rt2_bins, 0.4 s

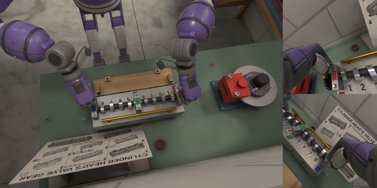R 570 -77 163, 0 0 -100, 96 30 0, 2, tips 16 34 124, 17 57 125, 7 45 62, -11 43 56. L 626 280 163, 0 0 -100, -96 -29 0, 2, tips 16 -34 124, 16 -58 125, 7 -45 64, -10 -43 56. Base. Camera 843 51 868, -35 9 -93, 19 98 3

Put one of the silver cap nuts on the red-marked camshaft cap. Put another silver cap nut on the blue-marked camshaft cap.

0 128 128 128 128 128 128 234 127 115 131 127 140 131 128 128 128 128 128 128 128 128 128 128 128 128 234 127 140 131 126 116 131 128 128 128 128 128 128 128 128 128
